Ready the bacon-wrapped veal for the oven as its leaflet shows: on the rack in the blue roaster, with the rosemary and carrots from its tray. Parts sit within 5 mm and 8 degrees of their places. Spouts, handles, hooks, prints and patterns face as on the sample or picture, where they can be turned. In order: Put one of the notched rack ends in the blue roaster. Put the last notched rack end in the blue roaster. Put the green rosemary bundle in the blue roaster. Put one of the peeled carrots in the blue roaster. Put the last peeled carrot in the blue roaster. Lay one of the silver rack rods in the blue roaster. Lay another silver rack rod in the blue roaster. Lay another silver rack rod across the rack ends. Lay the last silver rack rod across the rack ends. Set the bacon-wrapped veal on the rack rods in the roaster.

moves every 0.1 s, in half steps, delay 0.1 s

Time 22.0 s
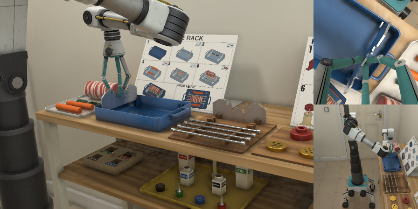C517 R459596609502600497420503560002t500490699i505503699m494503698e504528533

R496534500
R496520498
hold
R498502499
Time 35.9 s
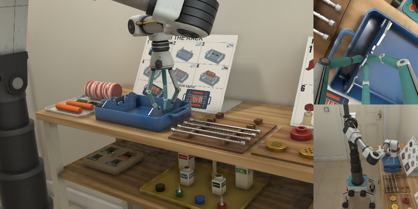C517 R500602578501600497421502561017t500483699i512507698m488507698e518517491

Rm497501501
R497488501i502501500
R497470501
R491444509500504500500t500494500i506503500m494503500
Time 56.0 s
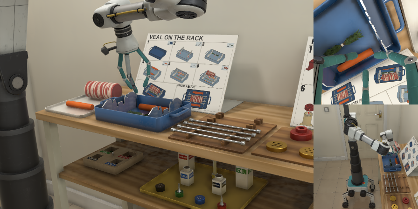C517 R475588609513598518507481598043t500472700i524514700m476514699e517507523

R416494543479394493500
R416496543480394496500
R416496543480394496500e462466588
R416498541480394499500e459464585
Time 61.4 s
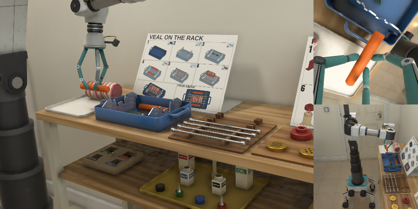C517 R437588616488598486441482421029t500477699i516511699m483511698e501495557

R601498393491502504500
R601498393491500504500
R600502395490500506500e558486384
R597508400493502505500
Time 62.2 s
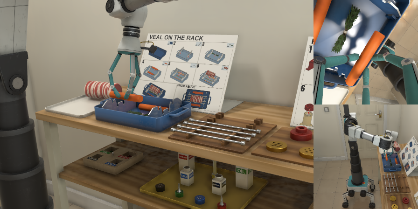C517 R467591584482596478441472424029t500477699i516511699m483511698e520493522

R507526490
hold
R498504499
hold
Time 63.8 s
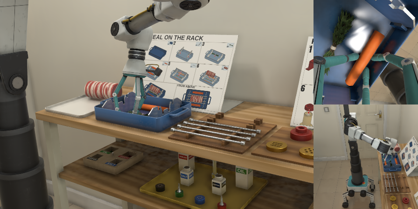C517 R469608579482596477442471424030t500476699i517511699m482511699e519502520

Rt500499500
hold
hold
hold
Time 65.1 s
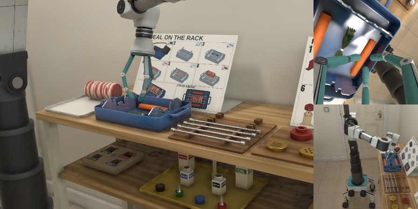C517 R480590579485597479441474424026t500480700i516510699m483509699e523491512

R624490426512500490500
R621494422512500490500
R621494422510502490500
R622494420510502490500
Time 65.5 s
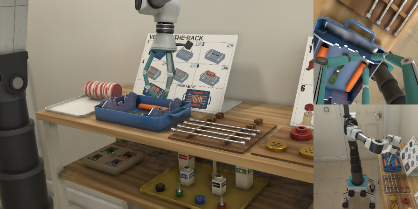C517 R500587568489598486440482422028t500480700i517510700m482510699e525488493

R623496423510502490500
R623498423513500489500
R620502424513500489500
R614514427512500490500e477494415
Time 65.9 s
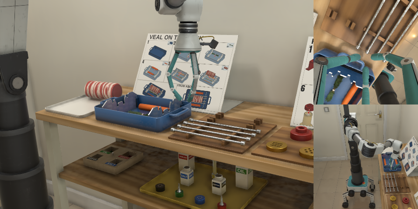C517 R520587556493599492438490422028t500480700i517510700m482510699e523487475

R605528431509500491500
R587548444508500493500
R566562458506500492500
R539564473
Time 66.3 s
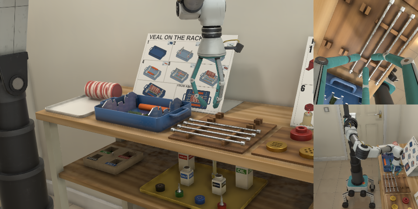C517 R538591546498600498438497421028t500480700i517510700m482510699e520487463

R519554485
R507534495
hold
hold
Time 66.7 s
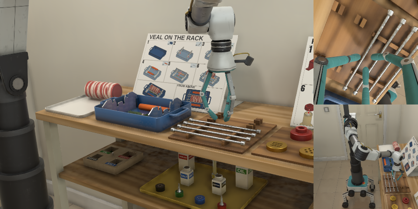C517 R544600542500600500438500421028t500480700i517510700m482510699e519489463

hold
hold
R497512501
R497524501
R497534501
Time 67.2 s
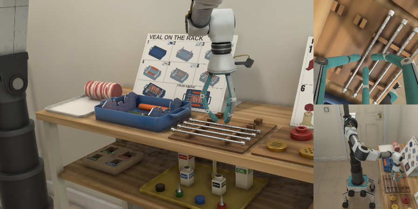C517 R544602543500600500438500421028t500480700i517510700m482510699e519490463

R497534501
R497522501
hold
hold
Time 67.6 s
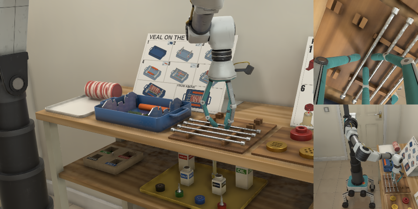C517 R544607543500600500438500421028t500480700i517510700m482510699e520492465

hold
hold
Rt500505500i496497500m504498500
hold
Rt500504500m504498500
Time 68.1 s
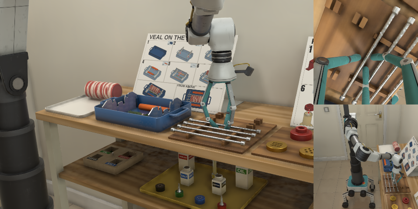C517 R544608543500600500438500421023t500483700i515509700m484509699e520492465

Rt500504499i495497499m504498499
Rt500507498i491495497m508496498
Rt500502500i498499500m502499500
Rt500503499i497498499m502498499
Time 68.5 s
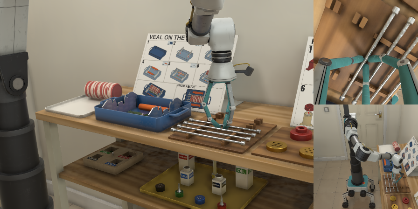C517 R544608543500600500438500421009t500488699i509506698m491506698e520492465

Rt500505498i495496498m504497498
hold
Rt500506499i494496498m505496499
R496494500
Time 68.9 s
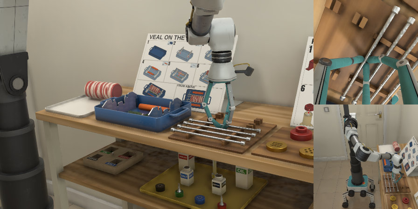C517 R544608543500600500438500421006t500489699i507505698m493506697e520492465

R496488500
R497474501t500506498
R497460501
R492440502
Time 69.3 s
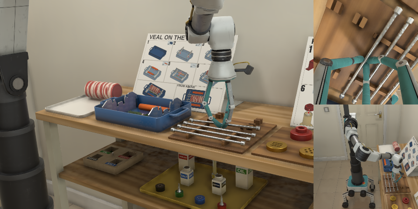C517 R544605543500600500438500421005t500489699i505505698m494505698e519491464

R482420508
R462412525e498472490
R432418547
R404438564
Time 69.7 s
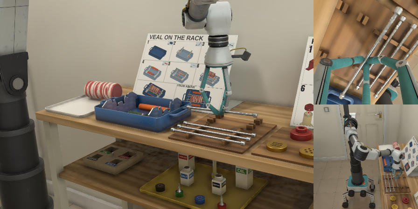C517 R541595545500600500438500421005t500489699i505505698m494505698e519489462

R387462576
R377480581
R376490583
R373494584e519506583
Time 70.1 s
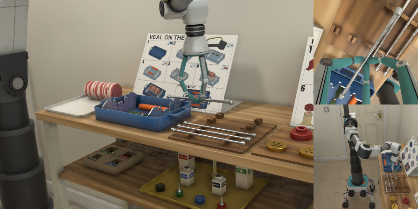C517 R524589557501600500438500421005t500489699i505505698m494505698e521487468

R373496584
R373496584
R374498582501498503500
R376498583
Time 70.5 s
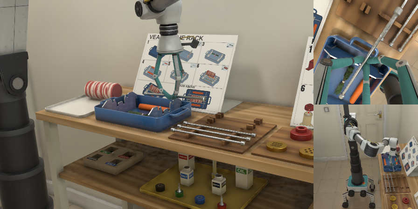C517 R505588570501600500438500421005t500489699i505505698m494505698e524489483

R377498581
R383502578e494514613
R395508569e489518601
R419514554e489514580
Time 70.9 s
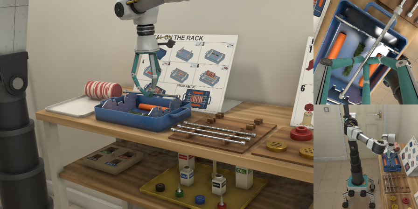C517 R486589583500600500439499421005t500489699i505505698m494505698e524492501

R444518536e489518555
R466518521e493514530
Re496510512
hold
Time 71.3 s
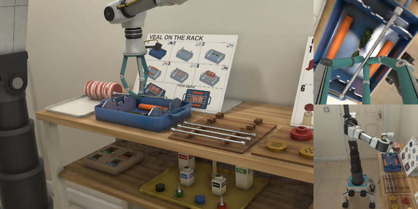C517 R477592589500600500439499421005t500489699i505505698m494505698e522494513

hold
hold
R498508499504498502500
R501520498505496503500
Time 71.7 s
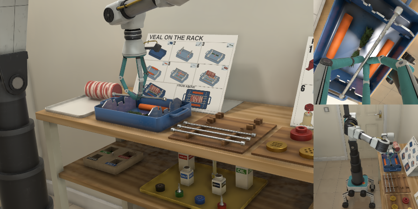C517 R477593589499600500439500421005t500489699i505505698m494505698e522495513

R501534498
R500540500
R497542501502498501500
R496540500
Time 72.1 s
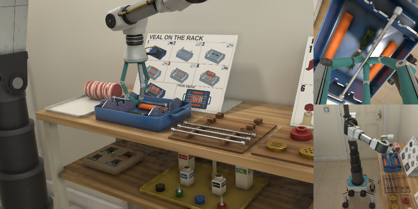C517 R477598589498600502440500420005t500489699i505505698m494505698e522497512

R496532500
R496524498500500500500
R498514499
hold
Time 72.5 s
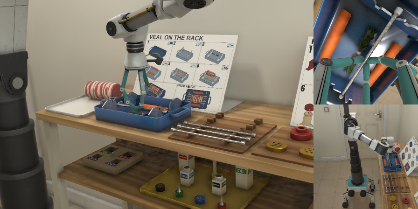C517 R477603589497600502441500420005t500489699i505505698m494505698e522501512

hold
hold
hold
Rt500504499i498497499m502497499
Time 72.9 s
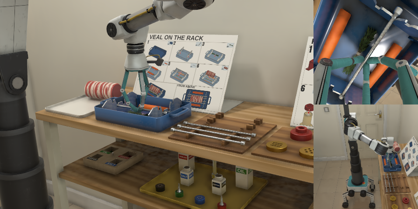C517 R477604589497600502440500420005t500489699i505505698m494505698e521501512

Rt500499499i504500500m497500500
Rt500492500i510504501m491504501
Rt500491500i512505501m489505501
Rt500493501i509504501m492504501
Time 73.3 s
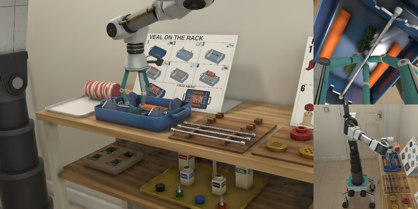C517 R477604589497600502440500420017t500484699i512508699m488508699e521501512

hold
R497490501i501500500
R497474501
R501448498
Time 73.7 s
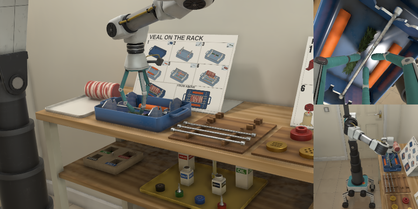C517 R477603589497600502440500420028t500479700i518510699m482510699e521501512

R506420492
R525410475
R552420450498500499500
R576442430498502499500
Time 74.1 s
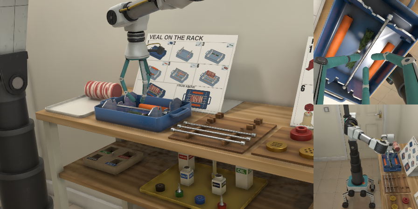C517 R481591586498600502440500420028t500479700i518510699m482510699e524494506

R593464416
R601482409498502499500e501474376
R604492408e495476375
R604496408498502499500
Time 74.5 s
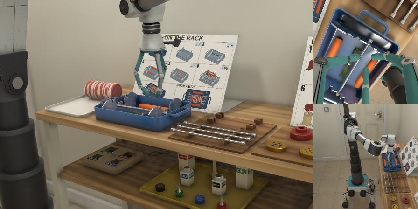C517 R494587574498600502440500420028t500479700i518510699m482510699e525491492

R604498408
R604498408497502496500
R605498406497502496500
R604498408
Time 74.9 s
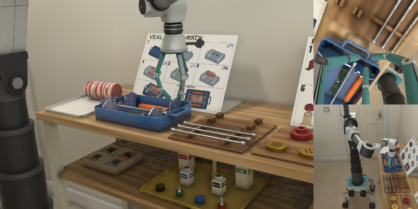C517 R511587560498600501439500421028t500479700i518510699m482510699e522488474

R604502408
R597512412498502499500
R592524418
R579542429499502497500
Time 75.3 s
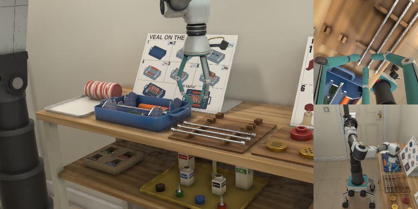C517 R528588545499600501438500421028t500479700i518510699m482510699e518487460

R562558444499502497500e491504479
R541564461
R523558478
R509542491
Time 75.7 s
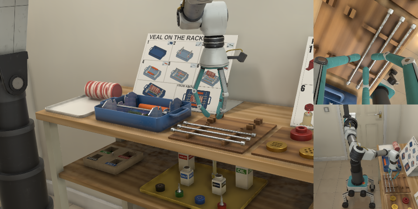C517 R538598536499600500437500422028t500479700i518510699m482510699e516488455

hold
hold
hold
hold
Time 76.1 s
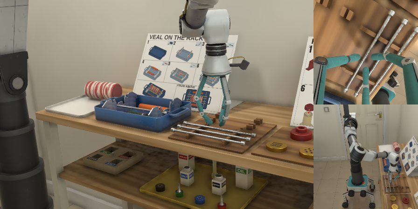C517 R539601536500600500437500422028t500479700i518510699m482510699e516489456

R496512500
R494526499500498500500
R495536497
R496534498
R496522498
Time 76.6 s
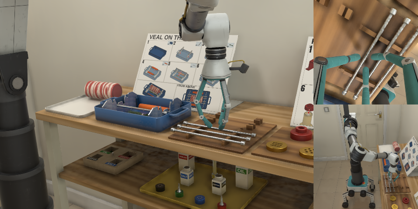C517 R539604536500600500438500422028t500479700i518510699m482510699e517490457

R497512501
R497502501
hold
hold
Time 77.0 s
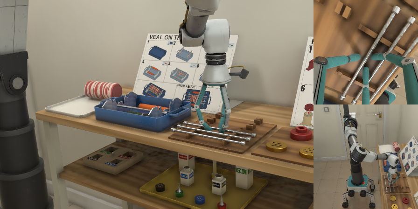C517 R539608536500600500438500421028t500479700i518510699m482510699e517491458

Rt500503500i498499500m502499500
Rt500505500i496498500m504498500
Rt500505500m504498500
Rt500501500i499500500m500499500
Rt500505498i494497498m506496498
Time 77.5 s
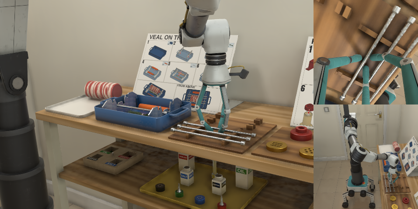C517 R539608536500600500438500421020t500484700i515508699m486509699e517491458

Rt500501500i499499500m501499500
Rt500502499i498499499m503499499
Rt500505498i495497498m506497498
Rt500506498i494496498
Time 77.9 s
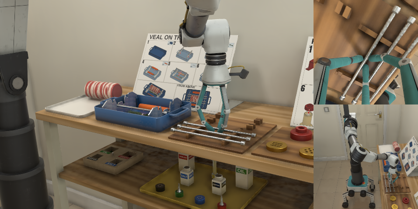C517 R539608536500600500438500421014t500486699i512507698m488507699e517491458

hold
Rm502497499
R497490501t500505499
R497482501
